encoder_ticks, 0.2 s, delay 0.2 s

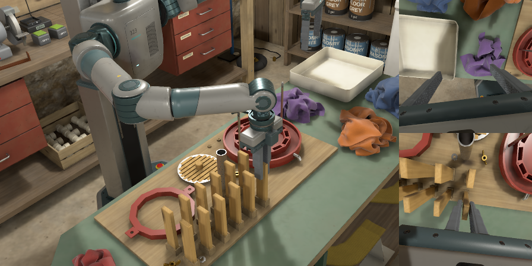R joints 92 35 -89 65 -89 92 -136, 754 -318 136, 0 0 -100, 25 97 0, 19. L joints 109 45 -97 84 102 -97 38, 666 340 257, 0 0 -100, 0 -100 0, 128. Torso joints 655. Base. Camera 1143 -1193 967, -46 68 -58, 86 51 -9
3096,2445,1030,2783,1034,3094,501,19,3283,2563,941,2999,3211,942,2484,128,655,0,0,2048

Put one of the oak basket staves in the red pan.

3113,2442,1034,2778,1041,3113,499,0,3283,2563,941,2999,3211,942,2484,128,655,0,0,2048
